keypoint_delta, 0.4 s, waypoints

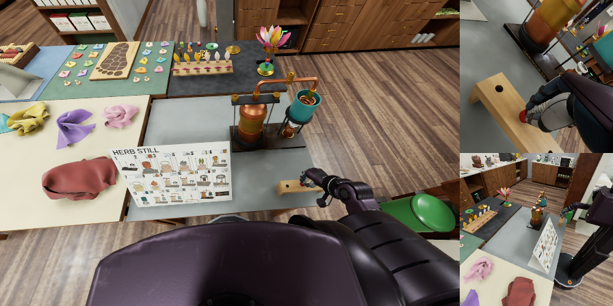R 307 612 193, 0 100 0, -33 0 94, 4, tips 13 32 104, 20 47 105, 5 49 106, -8 34 53, -18 33 48. Base. Camera 720, 0 88 48, 100 0 0

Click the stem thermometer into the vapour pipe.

R500470500499500504501500496t501508498i499496499m500494498r500500497l500500497 B500500500
